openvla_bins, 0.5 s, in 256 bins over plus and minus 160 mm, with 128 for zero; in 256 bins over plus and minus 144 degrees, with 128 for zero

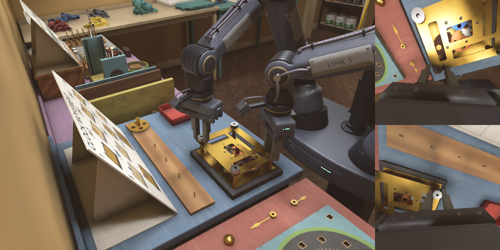R 39 31 811, 6 83 55, -79 -30 53, 22. L 217 66 741, 5 83 56, -13 -55 83, 36. Base. Camera 553, -5 -83 -55

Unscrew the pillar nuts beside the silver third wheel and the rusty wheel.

128 128 128 128 128 128 0 128 128 128 128 128 128 1 128 128 128
